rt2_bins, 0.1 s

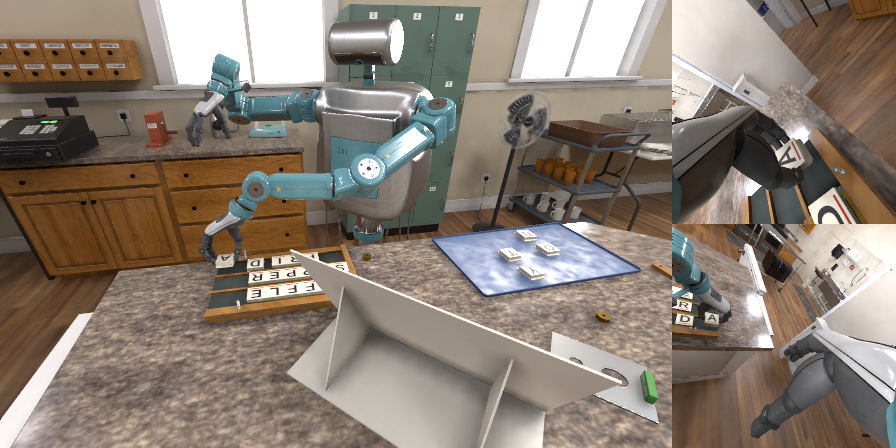R 421 -342 314, 0 0 -100, 100 0 0, 96, tips 15 -12 123, 21 106 124, 4 106 125. L 607 -104 65, 10 7 -99, -71 70 -2, 39, tips 15 -19 124, 21 -73 126, 4 -74 125. Base. Camera 996 546 542, -71 -51 -48, -58 81 -1

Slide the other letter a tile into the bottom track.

0 128 128 128 128 128 128 0 128 128 128 128 128 128 128 128 128 128 128 128 128 128 128 191 128 129 128 128 128 128 128 128 128 128 128 128
